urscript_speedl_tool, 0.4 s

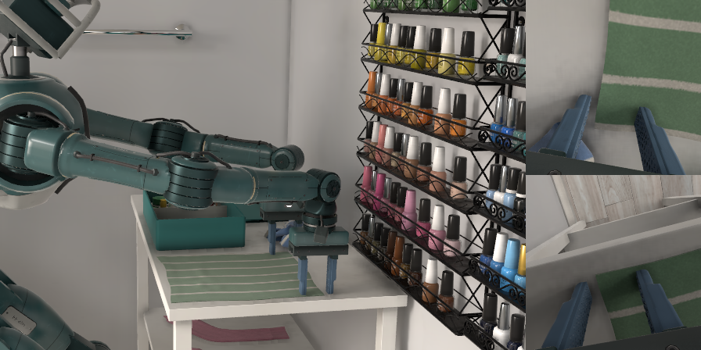R 119 559 1591, -1 100 -1, -98 -1 -20, 44. L 61 558 1848, -1 100 -1, -98 -2 -19, 44. Base. Camera 1273, 0 20 98, 100 -2 0

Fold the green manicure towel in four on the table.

speedl(in_tool([0.000, 0.006, -0.002, -0.01, 0.00, 0.00]), a=5) # right
rq_move(178) # right
speedl(in_tool([0.000, 0.007, 0.004, 0.00, 0.00, 0.00]), a=5) # left
rq_move(179) # left
set_base([0.000, 0.000, 0.000])
